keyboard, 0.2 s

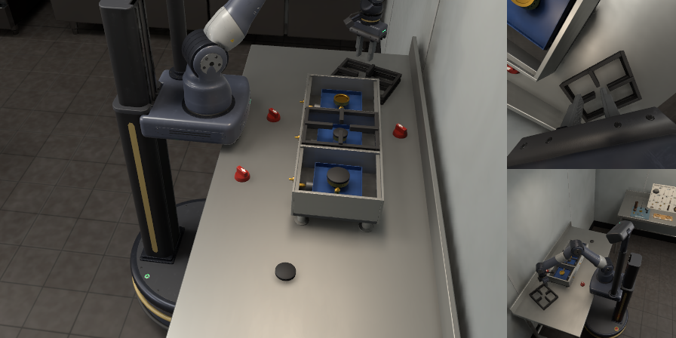R 361 945 1596, 0 100 -1, -73 0 69, 34. Base. Camera 1095, 0 67 74, 100 0 0

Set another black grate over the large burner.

> d20 f22 w38 q6
